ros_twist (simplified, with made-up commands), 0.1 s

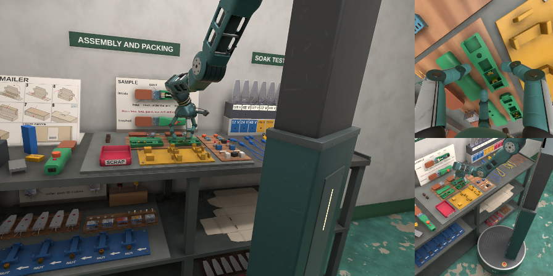R 513 -173 53, 0 0 -100, -7 100 0, 67, tips 0 -37 153, 39 22 153, -39 22 153. Base. Camera -313 537 357, 67 -70 -27, -70 -71 8

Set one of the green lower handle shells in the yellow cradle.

twist: {linear: {x: -0.001, y: 0.000, z: -0.051}, angular: {x: 0.00, y: 0.01, z: -0.04}}
gripper: {position: 0.068}
thumb: {thumb_x: 0.000, thumb_y: 0.000, thumb_z: 0.000}
index: {index_x: 0.000, index_y: 0.000, index_z: 0.000}
middle: {middle_x: 0.000, middle_y: 0.000, middle_z: 0.000}
cmd_vel: {linear: {x: 0.000, y: 0.000}, angular: {z: 0.00}}
